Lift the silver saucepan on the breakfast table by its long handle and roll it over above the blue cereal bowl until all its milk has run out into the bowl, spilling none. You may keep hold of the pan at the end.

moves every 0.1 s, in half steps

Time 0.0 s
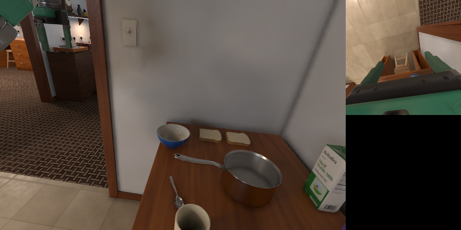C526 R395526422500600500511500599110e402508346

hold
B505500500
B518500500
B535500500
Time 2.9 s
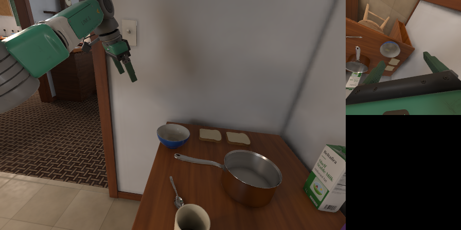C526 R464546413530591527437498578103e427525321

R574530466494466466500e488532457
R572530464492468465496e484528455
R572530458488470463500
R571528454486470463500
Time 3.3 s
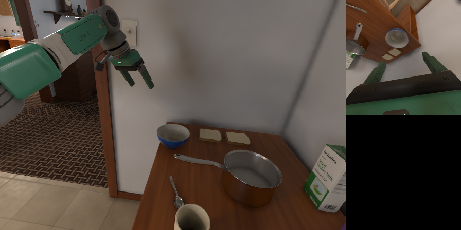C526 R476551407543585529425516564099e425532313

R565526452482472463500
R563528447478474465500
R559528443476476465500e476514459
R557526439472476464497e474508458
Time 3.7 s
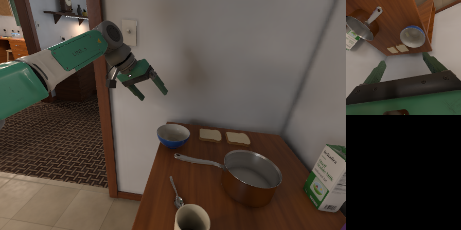C526 R490557396559576527422545543099e421536305

R554526435470478464500e472506458
R550526433468480466500
R544526430464482470500
R540524428462482470500
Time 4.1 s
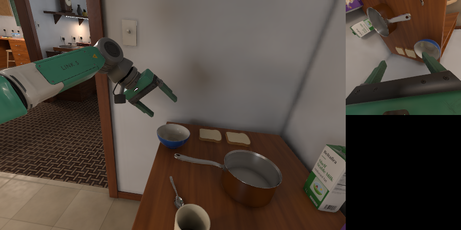C526 R499562384570568520429567522096e416537298

R536524426460484472500
R532526422455488473496e472492468
R529524419453490475500e473480474
R522524421453490479495
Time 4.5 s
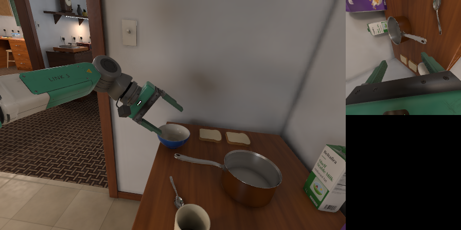C526 R506567367581558507443582489091e410536292

R516522429457492484500
R509516442465496488500
R506510460474498493500
R503506474484500495500
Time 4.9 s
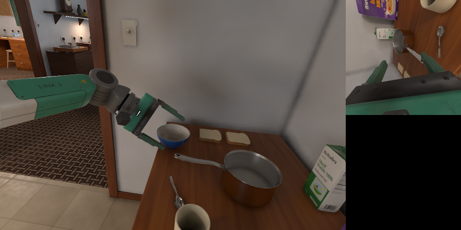C526 R508570357585552498450581470091e407533288

R501504490492500498500
hold
R500500500
hold
R500500500
R500508500500498500497
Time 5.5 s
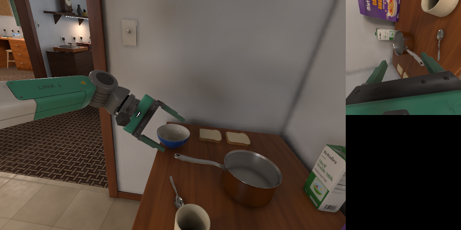C526 R508570356586551497451581467091e406533288

R502520500502494498500
R508542500504488496493
R514570501504480492500
R520588501505474490495
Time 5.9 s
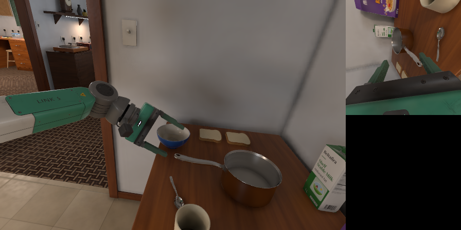C526 R509578356587549504455582465083e405540286

R526596503507470490500e481580485
R535592510507470490495e494572500
R547586515507470490500
R561574521507470488492
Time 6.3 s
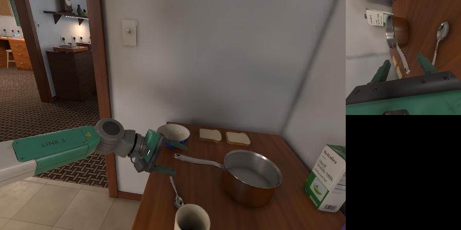C526 R516596358587543523467586461073e403554285

R577550526507470488500
R587532529507472488493
R589516529511474491500
R581504527519476489492
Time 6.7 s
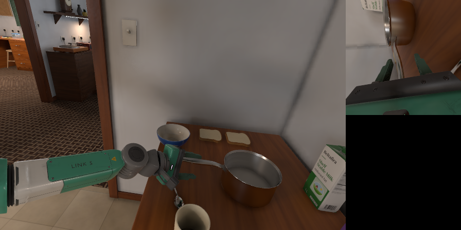C526 R532604363584536541481590461058e412560295

R573494522527480487500
R559494515533486488496
R549492511535492490500
R536494506532496494500
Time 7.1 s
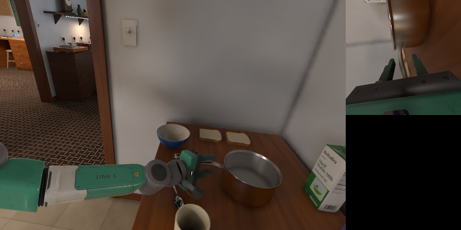C526 R544603367581520556492597478046e419566306

R524494503528500496500
R514496501520502497500
hold
R502498500504500498497
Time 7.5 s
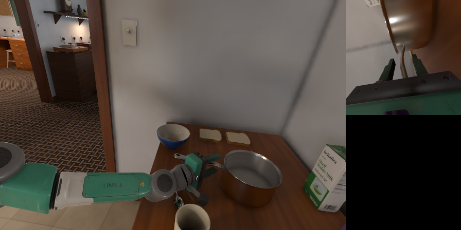C526 R547602367581510558494599492046e420572311

R500500500500500500497
R500500500
hold
hold
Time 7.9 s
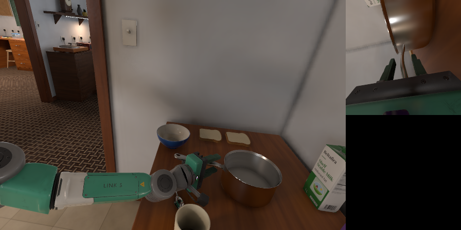C526 R547602367581510558494599492043e420572311

hold
R500500500500500500460
R500500500500500500460
R500500500500500500478
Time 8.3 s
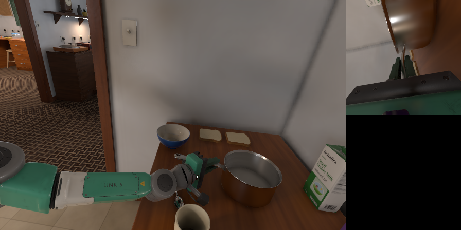C526 R547602367581510558494599492012e420571311

hold
R500502500
R500498500
R500490500
R500478500
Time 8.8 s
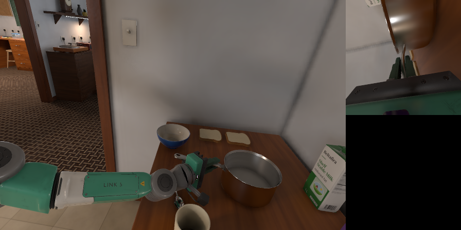C526 R547602368581510558493599492012e420571311

R500464500
R502452500
R502448500501500490500
R502452500
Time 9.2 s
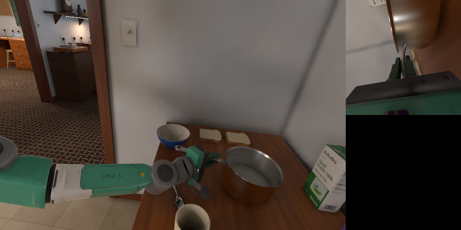C526 R547595367581512558491599492013e420566308

R502464500
R502474500
R504482500498498492500
hold
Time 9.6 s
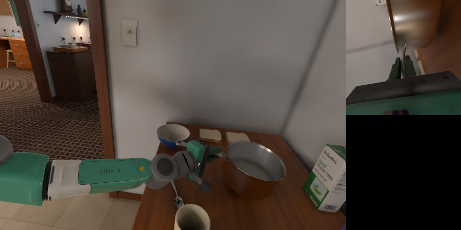C526 R547590367581511558492599492013e420563307

R502494500498500492500
hold
R500496500500500492500
hold
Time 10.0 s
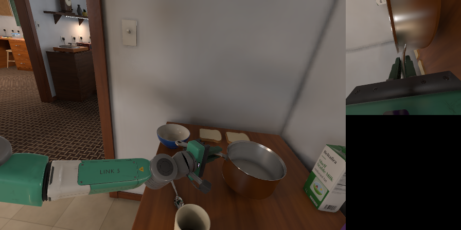C526 R547590367581510558493599492013e420564307

hold
hold
hold
R504492500
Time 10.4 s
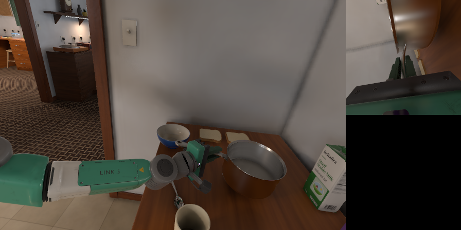C526 R547590367581510558494599492013e420564307

hold
hold
hold
R496490502498500494500
